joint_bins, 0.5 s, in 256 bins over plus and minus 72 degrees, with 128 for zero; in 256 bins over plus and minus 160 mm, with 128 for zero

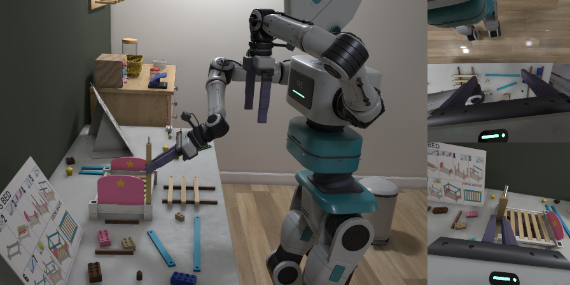R joints 93 2 -115 85 -142 76 109, 631 4 189, 81 -12 -58, -14 -99 0, 15. L joints 134 40 -98 111 129 -97 71, 341 152 418, 0 0 -100, 0 100 0, 128. Torso joints 389. Base. Camera 741 1402 772, -21 -92 -33, -98 20 6

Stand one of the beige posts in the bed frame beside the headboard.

125 127 126 126 125 126 130 0 128 128 128 128 128 128 128 255 128 128 128 128
